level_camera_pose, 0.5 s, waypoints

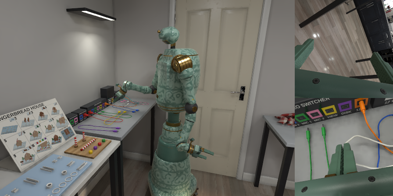R -305 476 1652, -62 76 19, 30 0 96, 2. L 447 746 1172, 94 32 -14, 14 -72 -68, 110. Base. Camera 1437, 0 26 97, 100 -1 0
R424619663438576519530500596002 L612686543594532486514428432110 B500500500

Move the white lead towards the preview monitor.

R418633645444581516529501596000
